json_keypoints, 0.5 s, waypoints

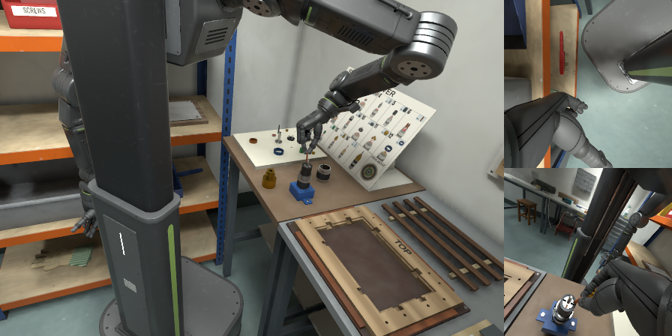R 245 -301 942, -24 -16 -96, -63 78 2, 0, tips 12 32 104, 14 43 105, 6 37 54, -9 35 49, -18 34 44. L -111 273 585, -81 -5 -58, -56 -18 81, 81, tips 13 10 103, 18 -89 104, 3 -90 105, -11 -90 102, -24 -88 86. Base. Camera -521 -512 1375, 75 37 -55, 49 -87 9
{"right": {"points": [273.0, -281.9, 1056.8, 250.8, -309.2, 941.6, 238.2, -293.7, 942.1], "thumb": [12.4, 32.4, 104.1], "index": [14.1, 42.8, 104.9], "middle": [5.6, 37.2, 53.9], "ring": [-8.7, 35.1, 48.5], "little": [-17.9, 34.1, 44.0]}, "left": {"points": [-13.6, 279.2, 654.5, -139.5, 263.7, 625.4, -82.8, 282.1, 544.4], "thumb": [12.6, 10.5, 103.3], "index": [17.7, -89.1, 104.2], "middle": [3.4, -89.6, 105.2], "ring": [-10.5, -90.1, 102.1], "little": [-23.7, -87.9, 85.7]}, "base": [0.0, 0.0, 0.000]}

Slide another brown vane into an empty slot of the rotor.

{"right": {"points": [271.5, -281.7, 1053.3, 248.4, -309.9, 938.5, 236.2, -294.0, 938.8], "thumb": [13.4, 39.1, 102.3], "index": [15.2, 36.5, 102.5], "middle": [5.6, 37.2, 53.8], "ring": [-8.9, 35.3, 48.3], "little": [-17.6, 34.1, 43.9]}, "left": {"points": [-13.6, 279.2, 654.5, -139.5, 263.7, 625.5, -82.9, 282.1, 544.4], "thumb": [12.6, 10.4, 103.3], "index": [17.7, -89.0, 104.2], "middle": [3.4, -89.5, 105.2], "little": [-23.6, -87.9, 85.7]}, "base": [-0.1, 0.0, 0.000]}
